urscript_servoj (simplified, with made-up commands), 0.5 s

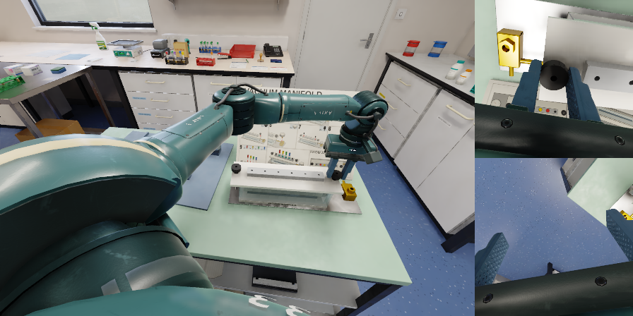R joints 151 25 -119 87 -38 97 -129, 397 -127 442, 0 0 -100, 0 100 0, 110. L joints 84 26 -87 66 -95 89 -103, 579 167 108, 0 0 -100, -60 80 0, 28. Torso joints 476. Base. Head 47 40. Camera 87 62 513, 52 56 -64, 74 -68 0
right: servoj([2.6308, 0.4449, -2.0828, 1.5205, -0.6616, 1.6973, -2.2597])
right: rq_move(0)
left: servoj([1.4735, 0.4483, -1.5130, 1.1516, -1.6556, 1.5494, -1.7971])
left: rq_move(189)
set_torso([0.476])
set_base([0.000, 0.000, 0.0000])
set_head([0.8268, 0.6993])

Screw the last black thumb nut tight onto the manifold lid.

left: servoj([1.4831, 0.4468, -1.5314, 1.1491, -1.6433, 1.5415, -2.8022])
left: rq_move(255)
set_head([0.8245, 0.6989])
